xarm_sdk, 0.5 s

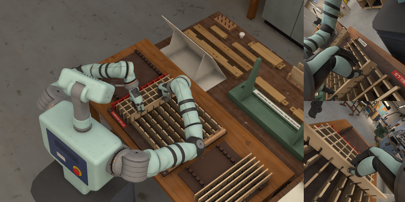R 509 2 103, -5 4 -100, 20 98 3, 1, tips 13 32 104, 18 46 105, 4 46 105. L 362 31 132, 0 0 -100, 21 98 0, 20, tips 12 -23 105, 18 -56 105, 4 -55 106. Base. Camera -418 -753 1585, 46 41 -78, 66 -75 0
right.set_servo_cartesian([509.4, 2.0, 102.9, 178.4, -3.0, 168.5])
right.set_gripper_position(15)
right.move_thumb(13.0, 32.1, 104.3)
right.move_index(18.2, 45.9, 105.4)
right.move_middle(3.5, 46.4, 105.3)
left.set_servo_cartesian([361.8, 31.1, 131.7, 180.0, 0.1, 168.2])
left.set_gripper_position(211)
left.move_thumb(12.4, -23.0, 104.7)
left.move_index(18.3, -55.7, 105.2)
left.move_middle(4.0, -55.5, 105.8)
base.move(0.0, 0.0, 0.0)

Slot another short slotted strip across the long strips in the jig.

right.set_servo_cartesian([509.1, 1.4, 96.5, 177.5, -1.8, 168.5])
right.set_gripper_position(2)
right.move_thumb(13.7, 43.0, 100.4)
right.move_index(17.3, 38.0, 102.4)
right.move_middle(4.0, 43.2, 103.8)
left.set_servo_cartesian([361.1, 31.1, 102.9, 180.1, 0.0, 168.7])
left.set_gripper_position(213)
left.move_thumb(12.4, -22.5, 104.7)
left.move_index(18.3, -55.8, 105.2)
left.move_middle(4.0, -55.6, 105.7)
base.move(0.1, 0.0, 0.0)
